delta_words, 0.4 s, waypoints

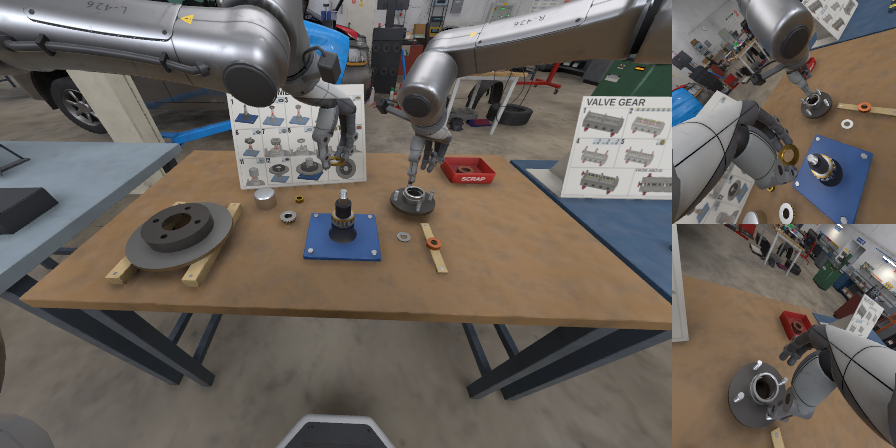R 217 291 525, 0 100 0, 71 0 71, 68, tips 12 9 134, 26 93 136, 7 93 135, -11 43 71. L -1 198 412, -1 100 0, -60 -1 -80, 29, tips 14 -25 134, 26 -71 136, 7 -71 136, -11 -47 60. Base. Camera 413, 0 67 74, 100 0 0

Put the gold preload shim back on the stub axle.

R right 4 down 33 away 3 tipaway 0 open 1t500500500i500500500m500501500r500500500 L right 19 down 49 near 4 tipaway 0 close 15t496488497i498508498m500503499r500500500 B500500500
